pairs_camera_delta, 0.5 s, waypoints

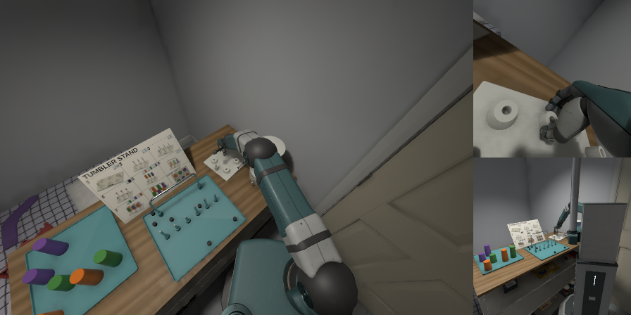R -87 -36 1074, 0 61 80, -36 -74 56, 29, tips 11 23 124, 23 64 124, 6 69 125. Base. Camera 862, 0 -61 -79

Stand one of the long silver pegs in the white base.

position x=-31 y=+1 z=+2 rotation rx=+0.0 ry=-1.1 rz=-1.7 grip=-29 thumb thumb_x=+5 thumb_y=+20 thumb_z=-4 index index_x=+0 index_y=-7 index_z=+0 middle middle_x=+0 middle_y=-12 middle_z=-3 | base forward=+0 left=+0 turn_left=+0.1
